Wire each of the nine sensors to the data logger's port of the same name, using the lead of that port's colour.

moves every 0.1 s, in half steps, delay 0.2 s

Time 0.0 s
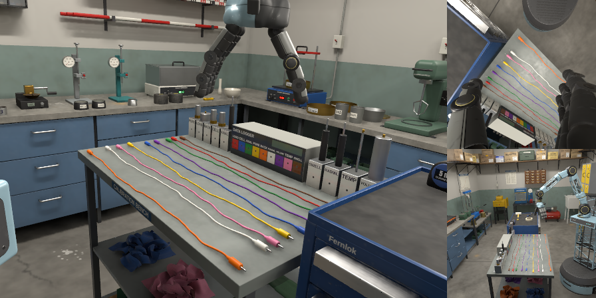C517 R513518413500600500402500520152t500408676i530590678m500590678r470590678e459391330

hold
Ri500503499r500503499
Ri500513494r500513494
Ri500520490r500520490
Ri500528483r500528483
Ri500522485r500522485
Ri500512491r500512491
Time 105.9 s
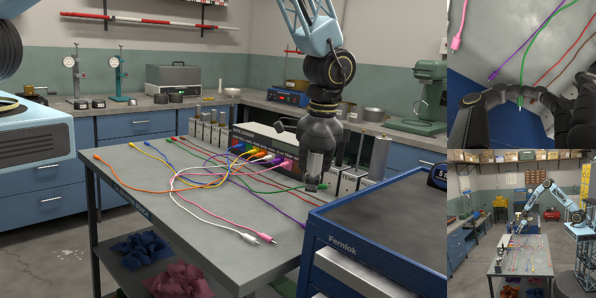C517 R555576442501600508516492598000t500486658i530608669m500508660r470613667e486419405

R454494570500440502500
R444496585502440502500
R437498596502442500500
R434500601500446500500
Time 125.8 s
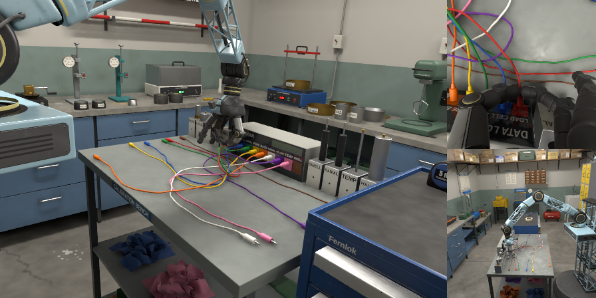C517 R506585546494599484431508572000t500486658i530605671m500508660r470606671e474447472

R497496504519494477500
R497496504521492477500
R498500504522492479500
R498498502522492479500
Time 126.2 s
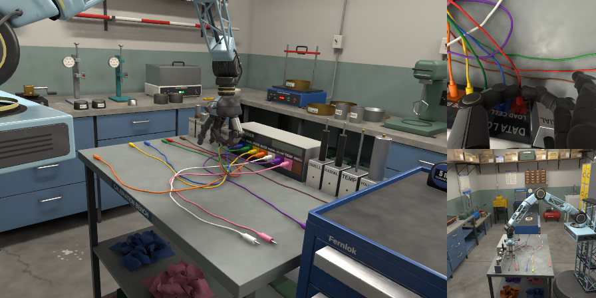C517 R506585547509600497429508570000t500486658i530605671m500508660r470605671e467438471

hold
R498498502505498495500
hold
hold
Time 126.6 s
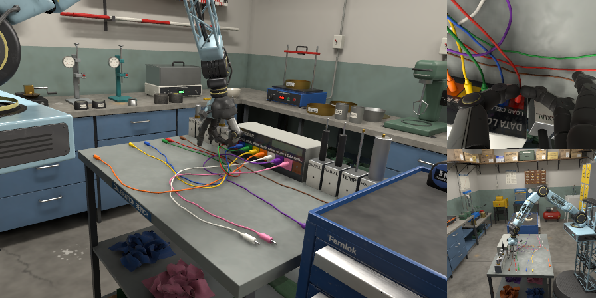C517 R506585547518598507428508569000t500485659i530605671m500508660r470605671e462432470

R504498503t500504498m500495498
R509498507t500506497i500497502m500493497r500498501
R511498509i500495503m500493496r500496502
R513498510i500494503r500495503
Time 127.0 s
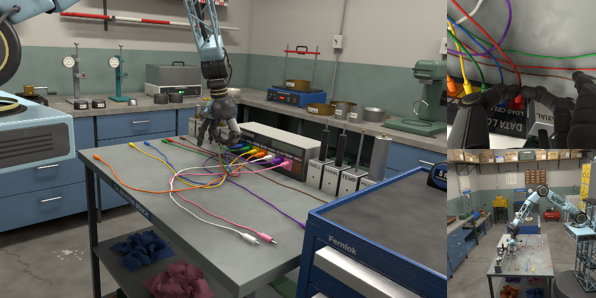C517 R506585548518598508428508569000t500485659i530604671m500508660r470605671e462433470

R514498512i500493504m500492496r500494503
R514498512
hold
Rt500506496i500498501r500496501
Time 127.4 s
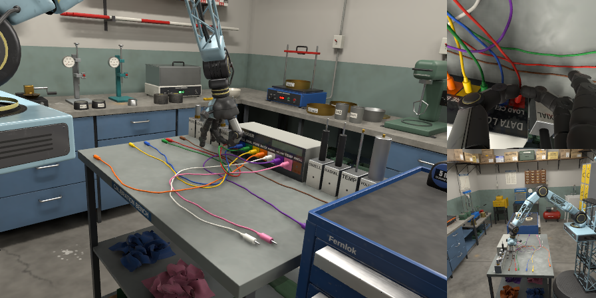C517 R507585548518598507428508569000t500485659i530597675m500508660r470599675e463434471

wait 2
R509496509t500505497i500502499m500494497r500502499
R504496503t500499498i500514493m500502498r500514493
R496496497t500493499i500521487m500511500r500519490
R489494489t500491499i500522486m500514500r500522486
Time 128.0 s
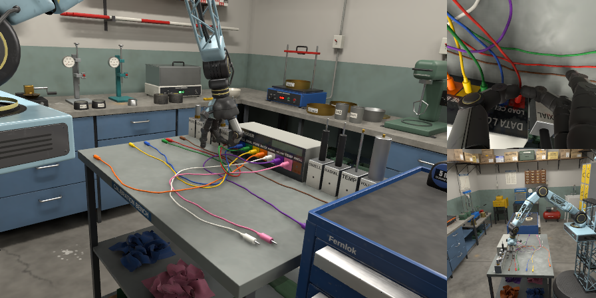C517 R507585548518598507428508569000t500485659i530596676m500508660r470596675e463433471

R484496484t500491500i500518487r500518487
R484496486t500495500
R484490488t500498500r500506495
R484480488
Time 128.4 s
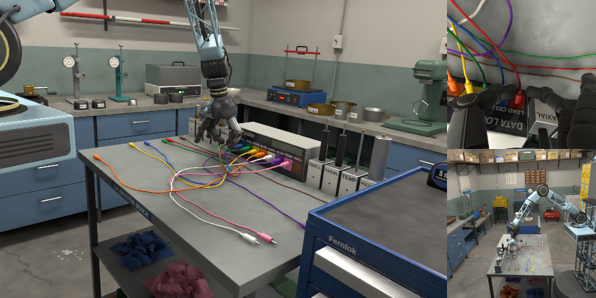C517 R505585546518598508428508569020t500477658i530622659m500521660r470621660e461431470

R476470485498502500500
R466466484496506500500
R444468485492514503500
R424476485489524505500
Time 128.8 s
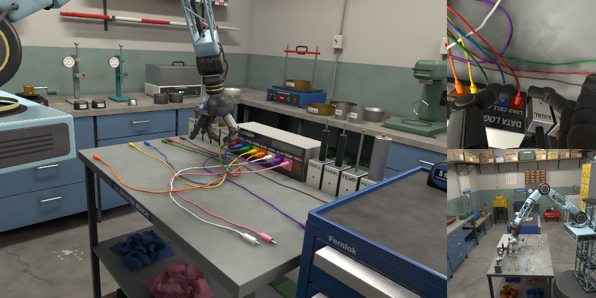C517 R501580544518598507428508569023t500476658i530623659m500522660r470624657e457425467

R404484486487532506500
R391490485485536508500
R387492486483538508500
R389494483483538510500
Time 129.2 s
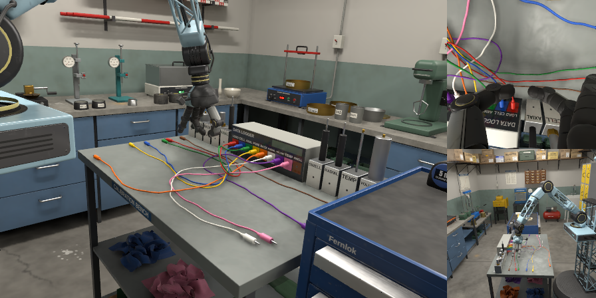C517 R483575540515599497442512581023t500476658i530623659m500522660r470624657e446420470

R387494484483538512500
R387492484486540514500
R387492486488540514500
R389492485488540516500
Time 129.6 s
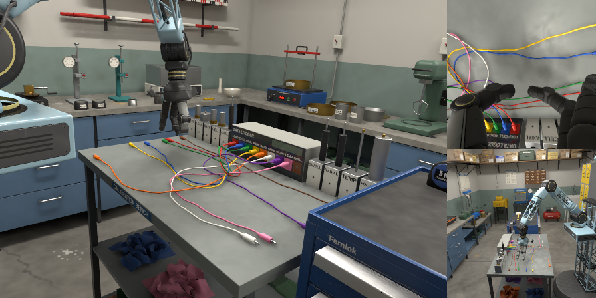C517 R460574536505598483465518592023t500476658i530623659m500522660r470624657e437419474

R389494483488540516500
R391494483488540518500
R395494485492538517500
R410494485494534515500
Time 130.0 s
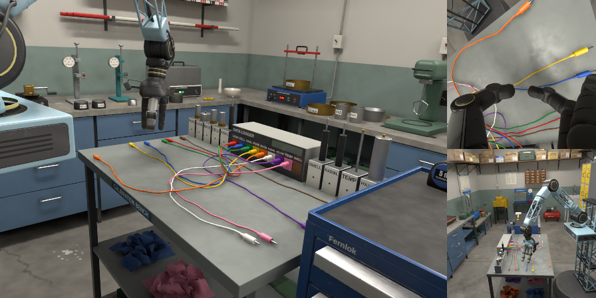C517 R436572533490597476491523597023t500476658i530623659m500522660r470624657e432418475

R434498488495524511500
R457498495497516508500
R480500498
R494498499
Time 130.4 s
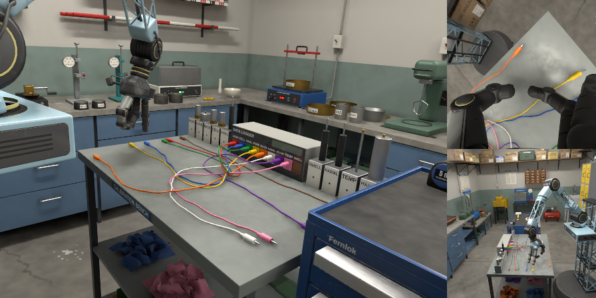C517 R419572530477594475509527596023t500476658i530623659m500522660r470624657e431417474

hold
hold
R496514500
R490530503
